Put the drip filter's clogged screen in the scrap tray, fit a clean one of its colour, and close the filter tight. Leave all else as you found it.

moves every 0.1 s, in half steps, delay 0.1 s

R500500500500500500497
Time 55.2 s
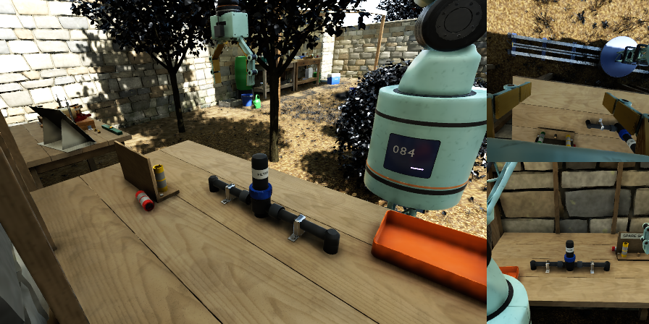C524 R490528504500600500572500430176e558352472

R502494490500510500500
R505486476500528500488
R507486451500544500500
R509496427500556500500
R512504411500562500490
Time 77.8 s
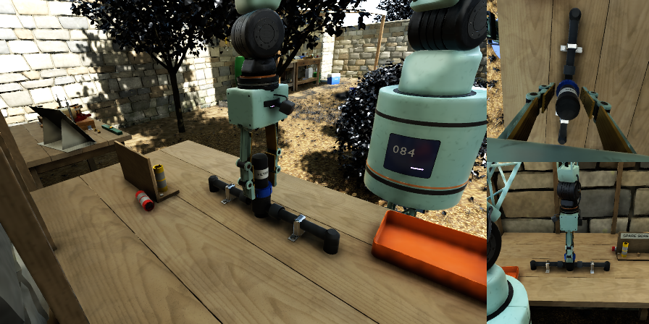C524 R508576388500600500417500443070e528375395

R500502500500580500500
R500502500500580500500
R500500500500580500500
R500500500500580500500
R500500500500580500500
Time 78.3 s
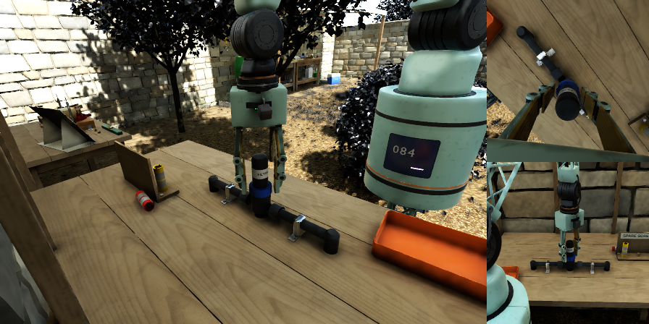C524 R508576388500600500402500518070e528376395

R500500500500580500500
R500500500500580500500
R500500500499580502500
R500500500499564502500
R500500500500532500500
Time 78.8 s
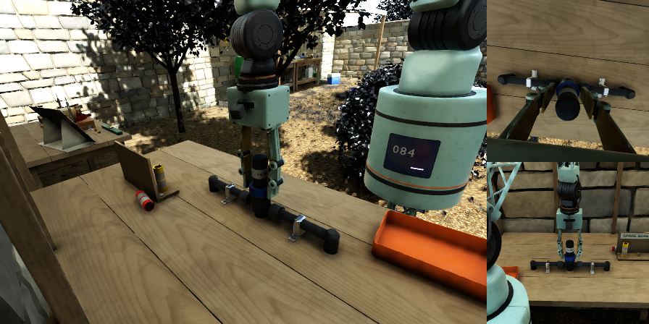C524 R508576388500600500441500581070e528376395

hold
hold
R502500501500500500478
R500500500500500500500
R500500500
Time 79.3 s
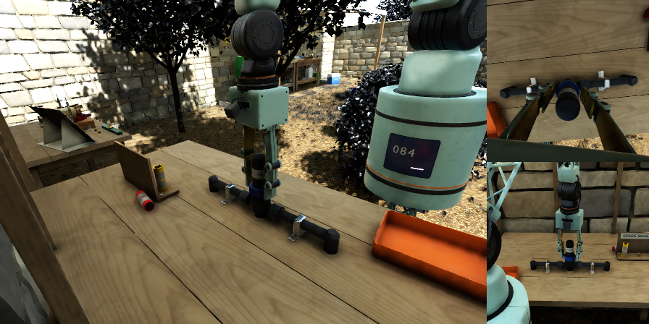C524 R508576388500600500448500585070e528376395

hold
hold
hold
R500500500500484500500
R500500500500454500500
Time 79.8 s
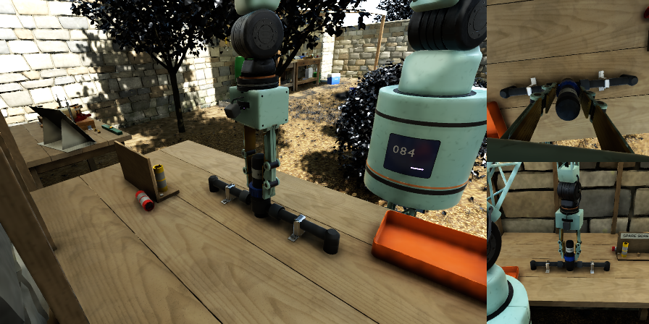C524 R508576388500600500446500584058e528376395

R500498500500432500500
R500498500500426500500
R500498500500424500500
R500496500500424500500
R500496500500424500500
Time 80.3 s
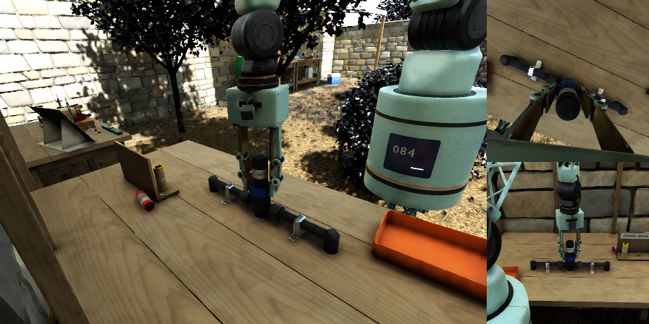C524 R508576388500600500406500534058e528376395

R500496500500424500500
R500496500500424500500
R500494500500424500500
R500494500500424500500
R500494500500426500500
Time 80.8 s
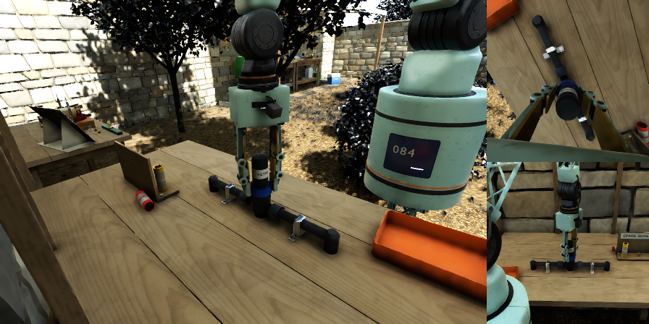C524 R508576388500600500407500462058e528375395

R500494500500426500500
R500494500500424500500
R500494500500424500500
R500494500500424500500
R500494500500424500500
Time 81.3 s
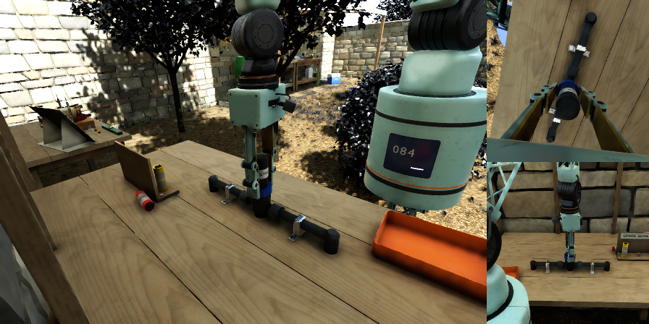C524 R508576388500600500456500410058e528375396

R500494500500424500500
R500494500500424500500
R500494500500424500500
R500494500500424500500
R500494500500424500500
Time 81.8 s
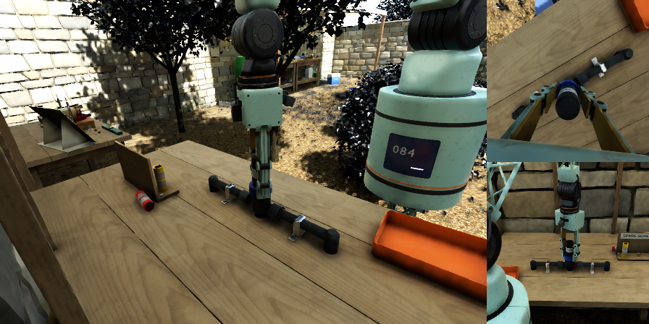C524 R508576388500600500528500404058e528375396

R500494500500424500500
R500494500500424500500
R500494500500424500500
R500494500500424500500
R500494500500424500500
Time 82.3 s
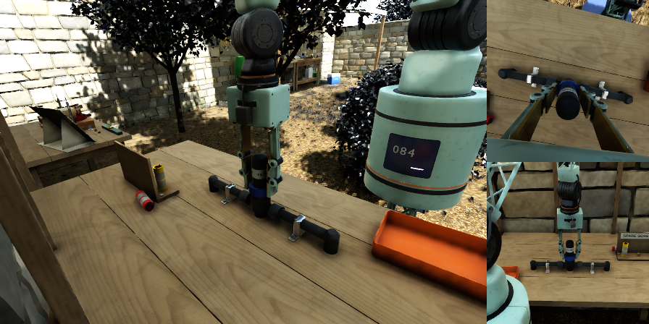C524 R508576388500600500585500447058e528375396

R500494500500424500500
R500494500500424500500
R500494500500424500500
R500494500500424500500
R500494500500424500500
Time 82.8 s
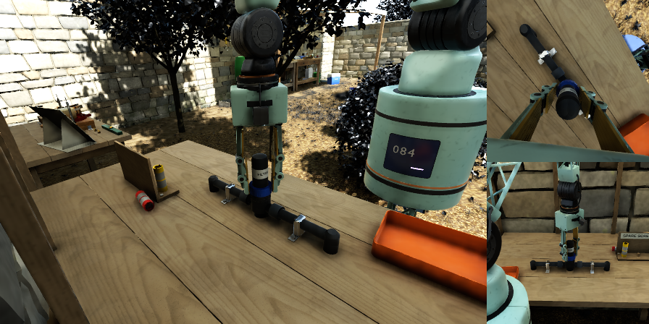C524 R508576388500600500598500518058e529375396

R500494500500426500500
R500494500500426500500
R500494500500424500500
R500494500500424500500
R500494500500424500500
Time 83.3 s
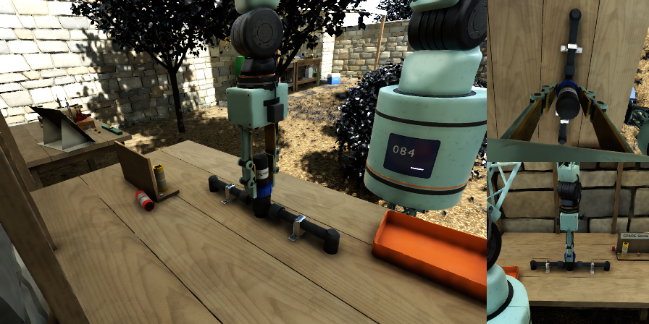C524 R508576388500600500562500579058e529375396

R500494500500424500500
R500494500500424500500
R500494500500424500500
R500494500500440500500
R500494500500470500500
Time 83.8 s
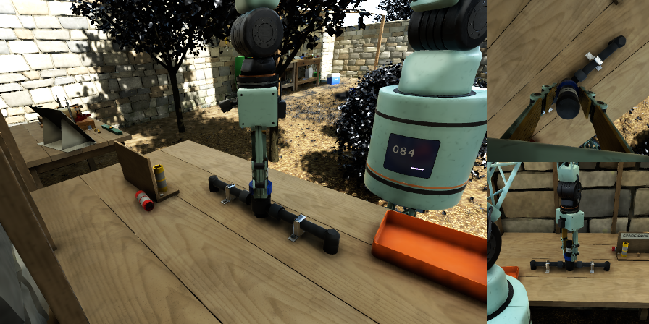C524 R508576388500600500494500600058e529375396

hold
hold
R500494500500500500512
hold
hold
hold
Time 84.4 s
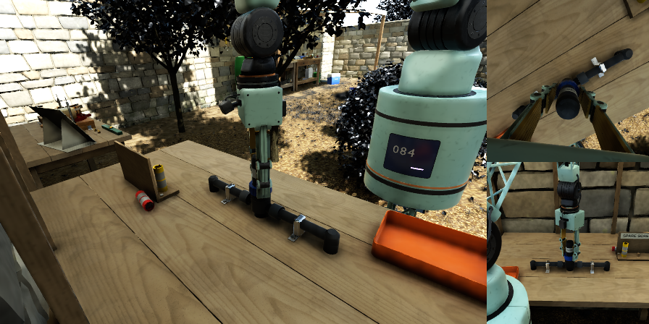C524 R508575388500600500487500599062e529375396

hold
R500502500
R500502500500504500500
R500500500500532500500
R500500500500564500500
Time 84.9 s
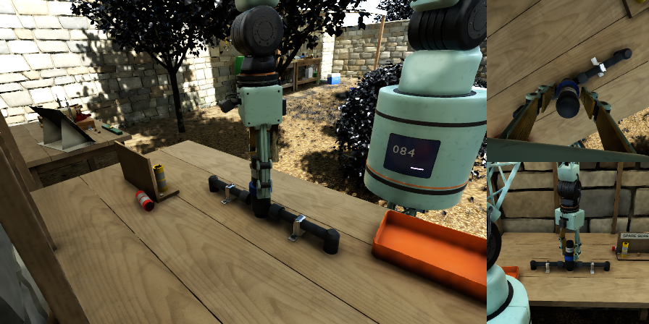C524 R508575388500600500491500600070e529375396

R500502500500578500500
R500502500500580500500
R500502500500580500500
R502500501500580500500
R500500500500580500500
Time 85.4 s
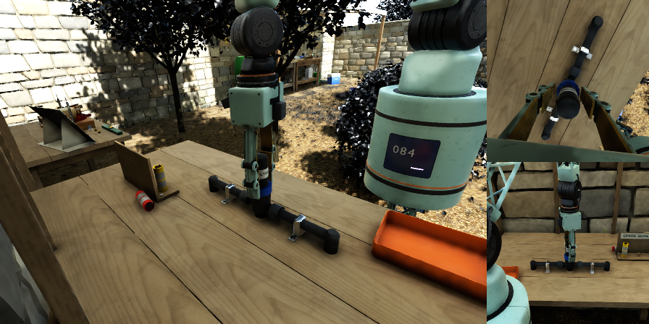C524 R508575388500600500561500579070e529375396

R500500500500580500500
R500502500500580500500
R500502500500580500500
R500500500500564500500
R500500500500532500500
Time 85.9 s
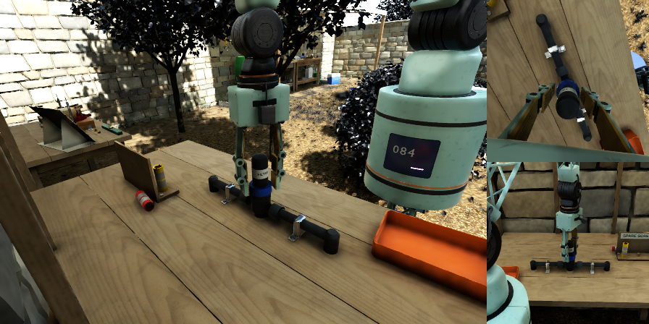C524 R508576388500600500599500515070e529375396

hold
hold
R500500500500498500477
hold
hold
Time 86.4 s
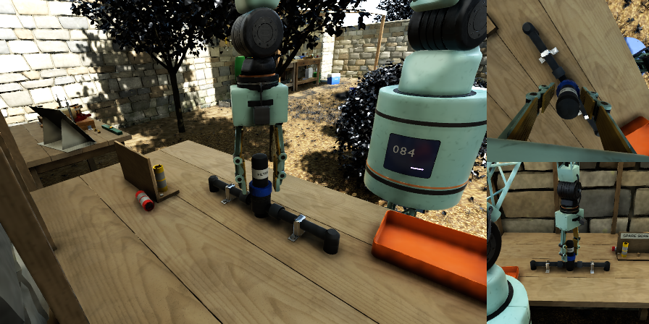C524 R508576388500600500600500507067e529375396

hold
hold
hold
R500500500500486500500
R500498500500458500500
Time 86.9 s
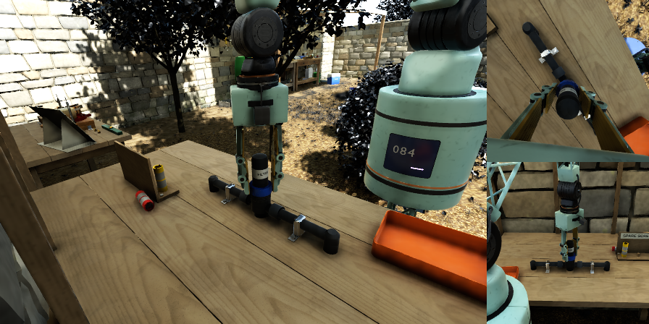C524 R508576388500600500599500512058e529375396

R500498500500438500500
R500498500500430500500
R500496500500430500500
R500496500500430500500
R500496500500430500500
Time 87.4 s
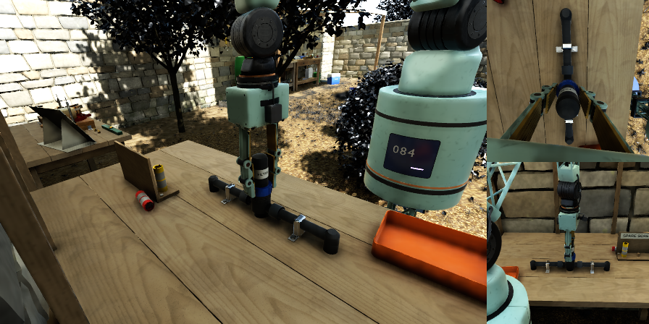C524 R508576388500600500572500569058e529375396

R500496500500430500500
R500494500500430500500
R500494500500430500500
R500494500500430500500
R500494500500430500500
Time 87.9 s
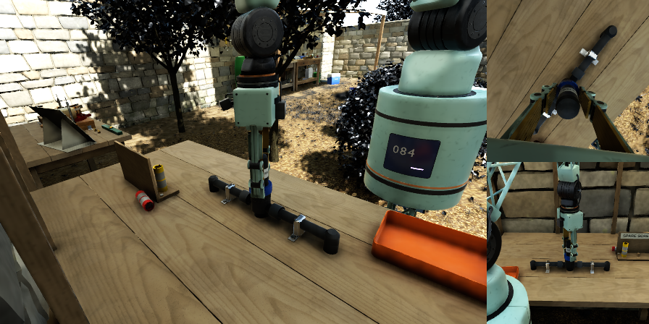C524 R508575388500600500513500599058e529375396

R500496500500444500500
R500500500500472500500
hold
hold
R500504500
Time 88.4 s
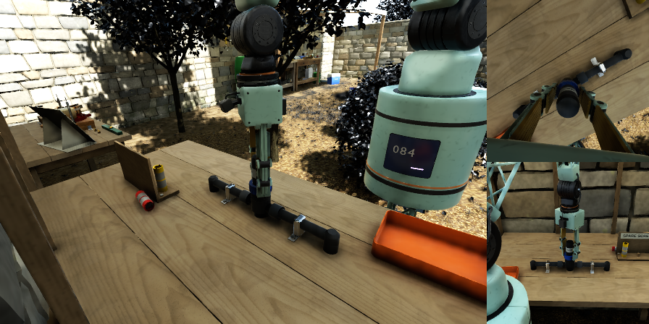C524 R508575388500600500487500599058e529374396

R500506500500500500510
R500504500500500500509
R500500500
hold
R500498500
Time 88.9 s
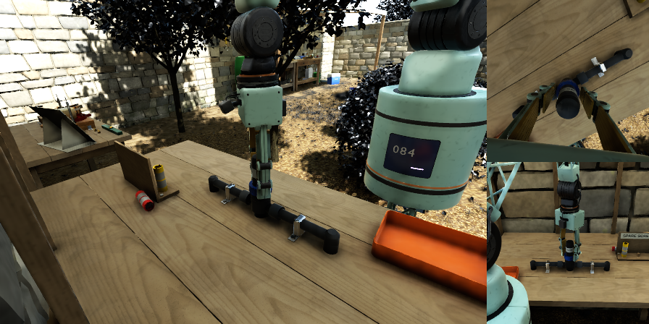C524 R508575388500600500487500599067e529375396

R500484500
R500468500500500500495
R500454500
R500450500500500500493
R500456500
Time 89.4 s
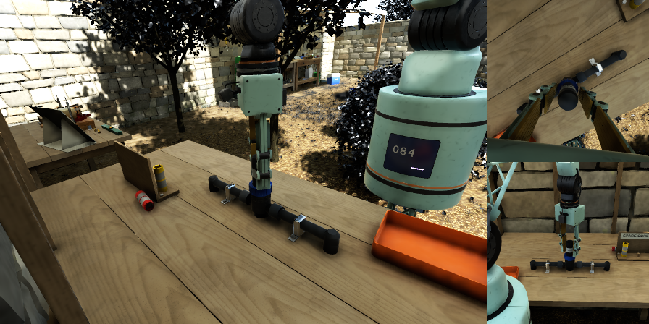C524 R508566388500600500487500599055e536367398

R502468501
R500484500
hold
hold
R498500499500500500475
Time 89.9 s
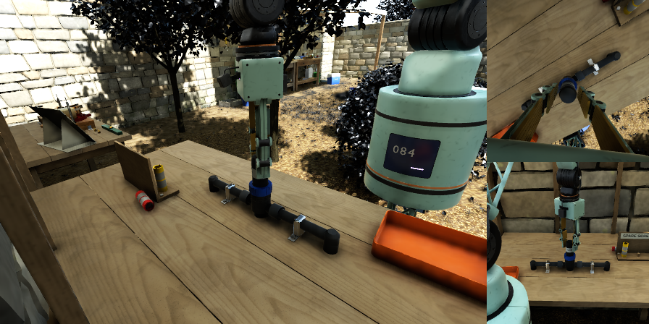C524 R508562388500600500487500599055e540364400

hold
R500500500
hold
hold
hold
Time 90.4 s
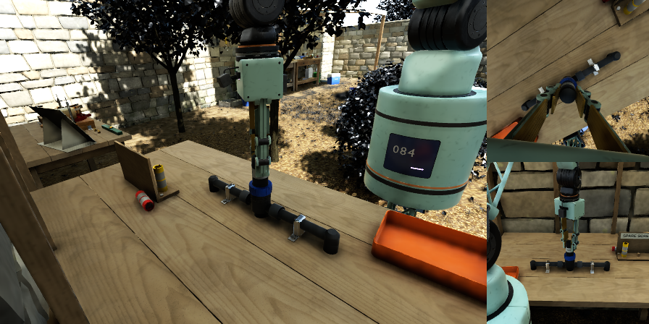C524 R508562388500600500487500599039e540364400

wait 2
R500476500
R500450500
R502428501
R498420499
R500414500
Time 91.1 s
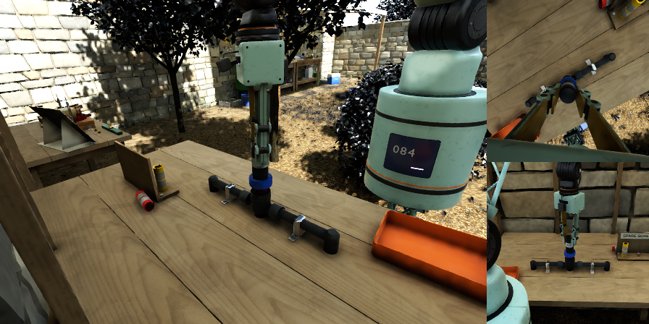C524 R508550388499600500487500599039e552354404

R500416500501502498500
R495430497501510498500
R487444494501520498500
R472474485501528498500
R459504474501534498500
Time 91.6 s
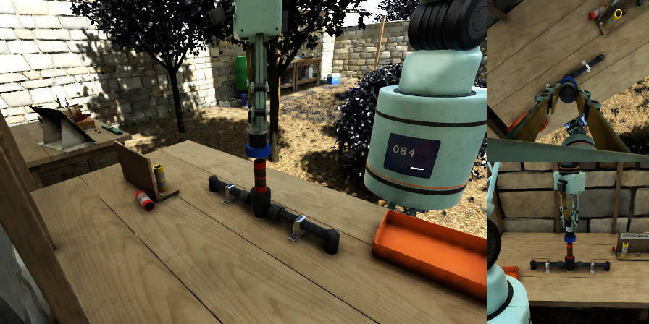C524 R506531387500600500498500600039e564346408

R445538466500536500500
R438560463499538502500
R443578467498538504500
R453588474498536504500
R465594480497536505500
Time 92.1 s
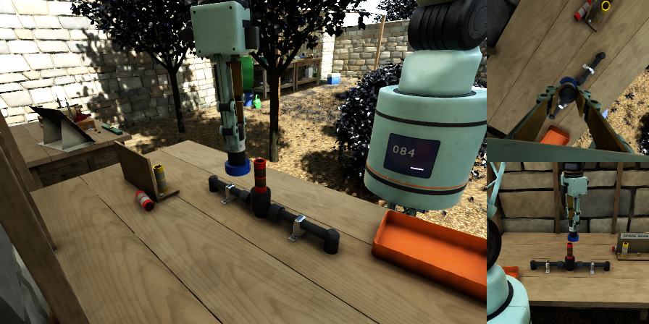C524 R493542379502600501529498596039e549357400

R478596485497536505500
R486596491498532504500
R491594496498524504500
R495582497498512504500
R500566500
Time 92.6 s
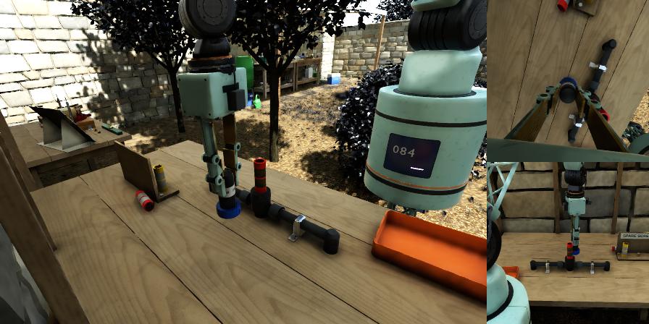C524 R486571375501600500558499582039e527379391

R502548501
R500534500
R500516500
hold
hold
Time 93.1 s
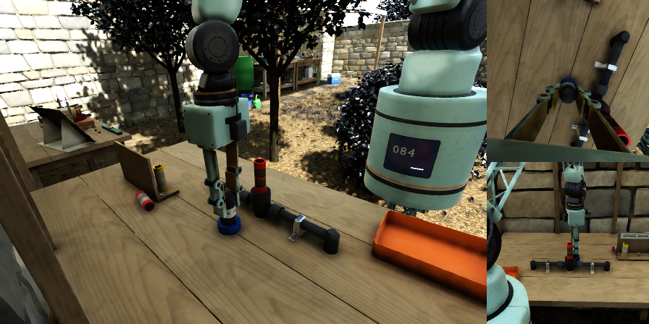C524 R486581375500600500558500582039e522384389

R500500500500500500520
hold
hold
hold
hold
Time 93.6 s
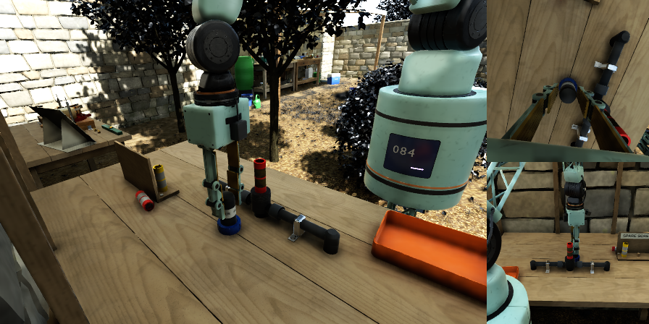C524 R486581375500600500558500582059e522384389

hold
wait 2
R500478500
R500454500
R502432501
R501422503500502500500
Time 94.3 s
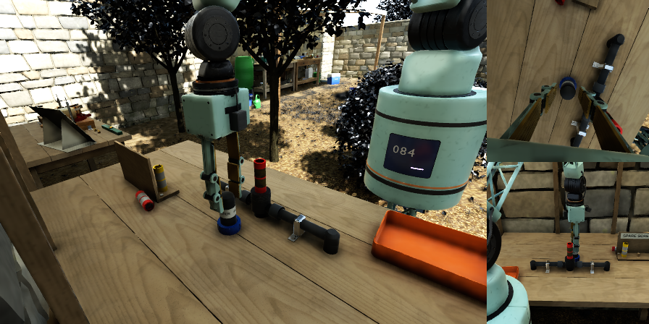C524 R486574375499600500558500582059e525381391

R506414505502504501500
R514414509504508502497
R527426513506516505500
R541436521509524509495
R546456524511526509500
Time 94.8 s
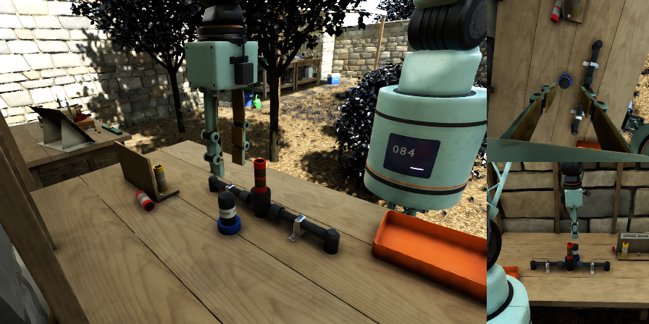C524 R492550379494600503567502574054e546360396

R544478525512526508497
R540494523513526506500
R542500524515524507500
R542506524515524507500
R539518520514522504500
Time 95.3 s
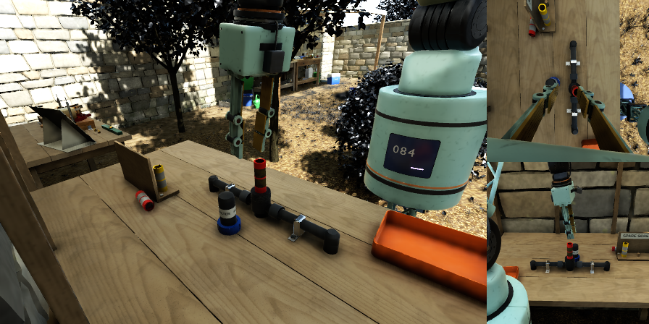C524 R504548385488598515583501556051e554356393

R532530517512518503500
R517546510508512502500
R505554503
R502552501
R503540499
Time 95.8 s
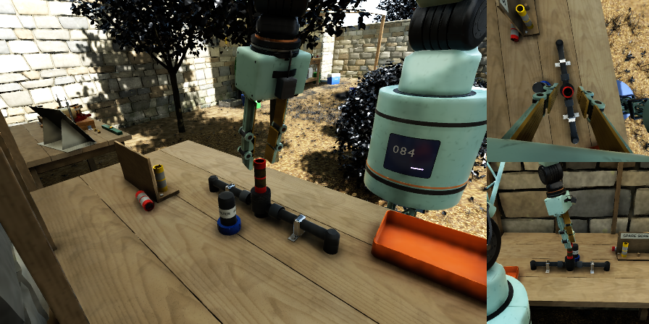C524 R508558388488597522588500548051e549362386

R502520501
hold
hold
R500500500498500499473
hold
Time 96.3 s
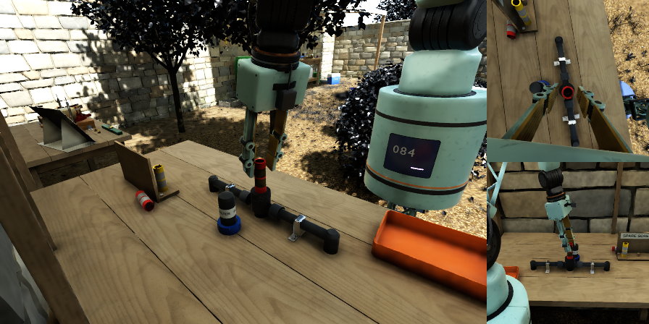C524 R508562388488597522588500548051e544366384

hold
hold
hold
hold
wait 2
R500476500
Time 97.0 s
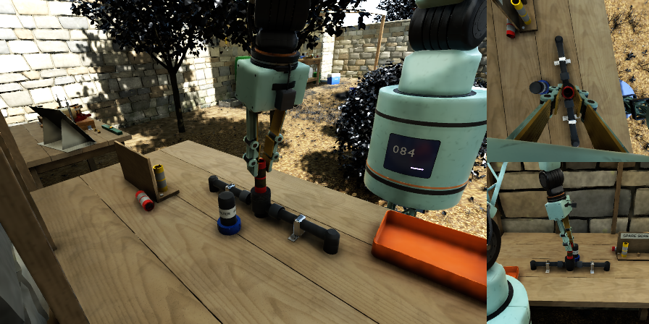C524 R508562388488597522588500548028e544366384

R503454499
R512448497500504500500
R520458490500508500500
R546470477503516499500
R571480465503526499500
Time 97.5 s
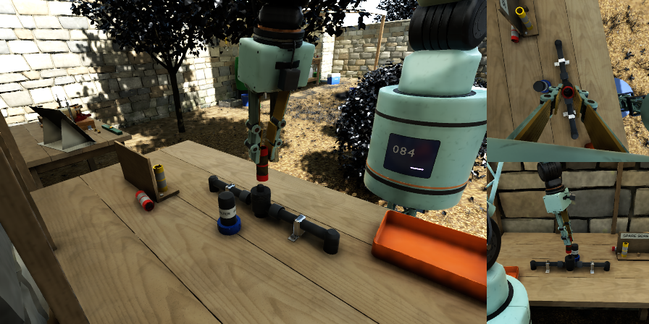C524 R512551386489597522590501544028e556357386

R587494454500532500500
R595502451499536497500
R600506451498538495500
R600506449498538495500
R600508451498536495500
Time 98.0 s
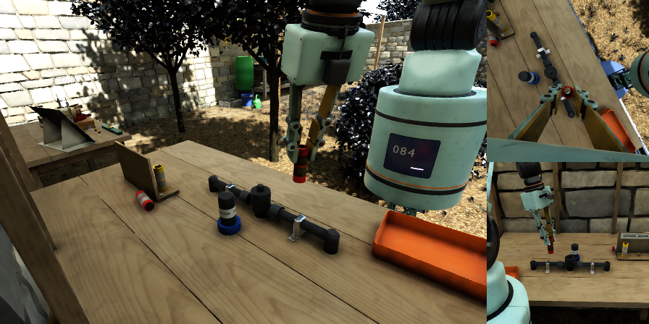C524 R536550373494597525599502514028e569355373

R600508451498538495500
R598508450496538494500
R600508451496538494500
R599514453496536494500
R593522455496536494500
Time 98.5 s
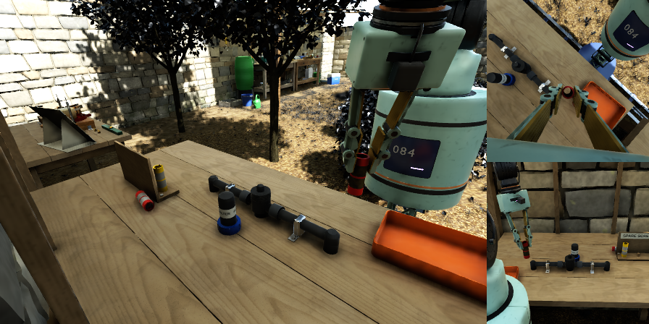C524 R563551360502597525598503479028e581356360

R586536456496534494500
R578548461496530494500
R558564470498524495500
R540578481495516496500
R518582491495508496500
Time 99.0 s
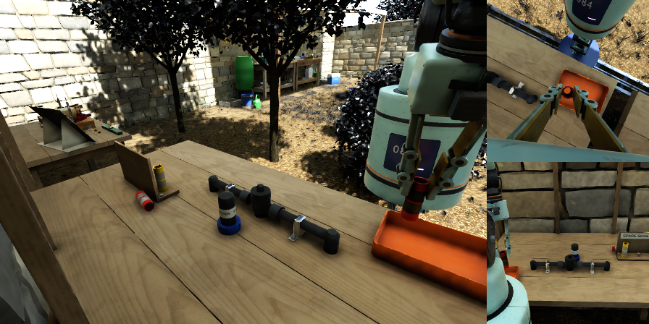C524 R583564350510597524589502455028e583367342

R505574498
R500556500
R500538500
R500518500
hold
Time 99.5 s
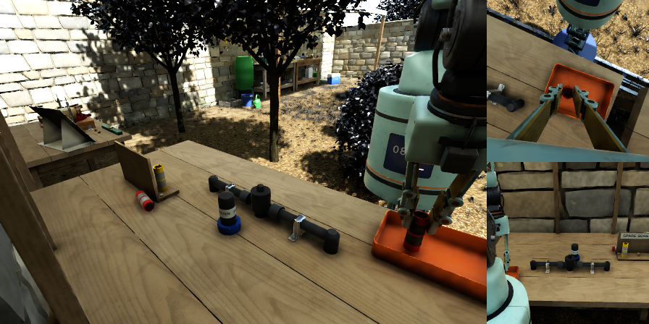C524 R585580349512597522588500453028e575380331

R500500500
hold
R500500500500502500523
hold
hold
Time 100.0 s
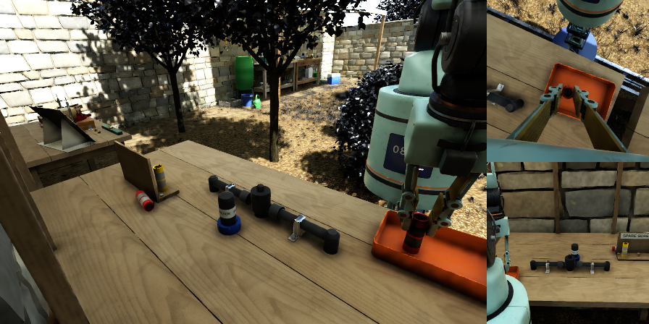C524 R585580349512597521588500452028e575380332

hold
hold
hold
hold
hold
R500476500
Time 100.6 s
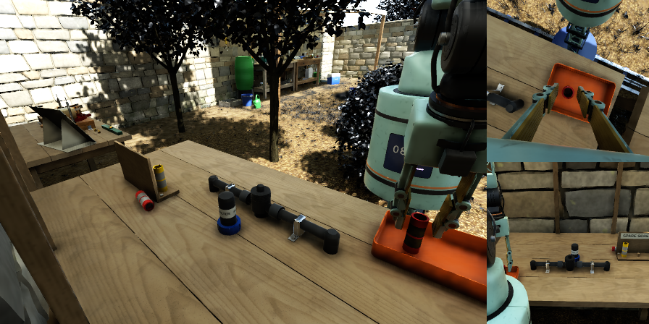C524 R585580349512597521588500452051e575380332

R499452502
R494434504500502500500
R483434503499506502500
R460442510497514503500
R436454519494524504500
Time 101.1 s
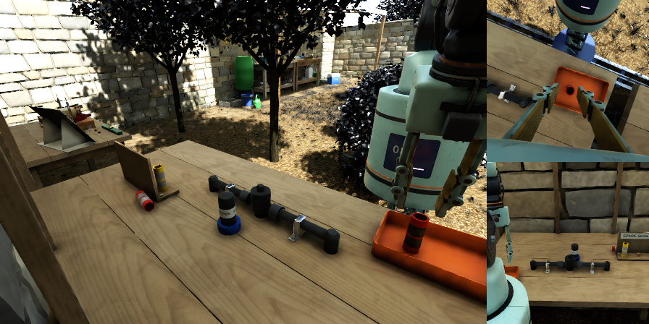C524 R582566350511597520586500449051e580368343

R414474524494530504500
R406488527493534506500
R403498528493536510500
R403502528493536510500
R404502526494536513500
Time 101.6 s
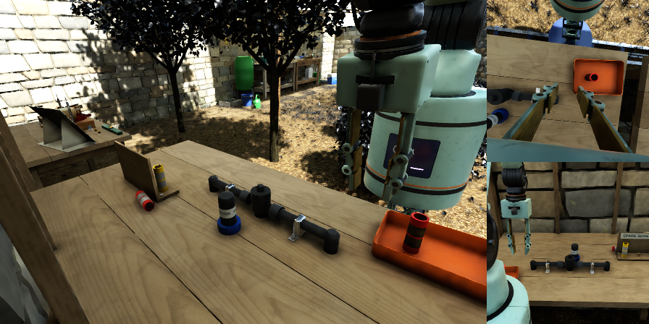C524 R556560357511599507564498424051e564361367

R402502527496536514500
R403502528496536514500
R402504530496536514500
R402504530498536514500
R403504528497536516500
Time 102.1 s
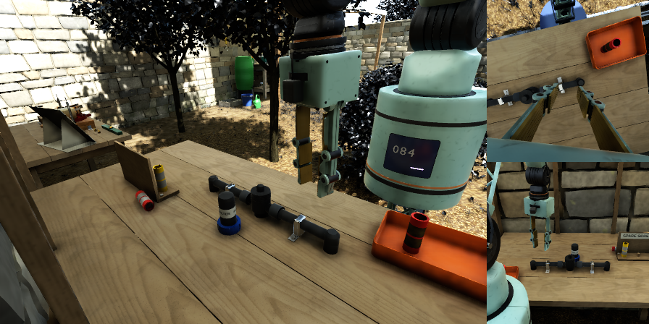C524 R530561365504600500535499406051e552362380

R402504527499534517500
R402504530500536515500
R401504529500536515500
R400502531501536516500
R403500528501534516500
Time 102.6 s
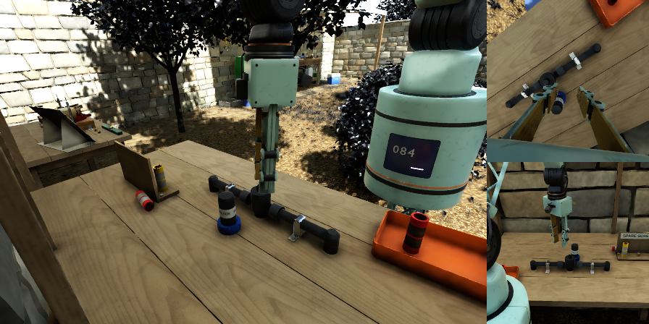C524 R504562372492600499502499400051e543365389

R407500525502534514500
R402498525504534515500
R398496526504534515500
R397496527504536515500
R396498529507536514500
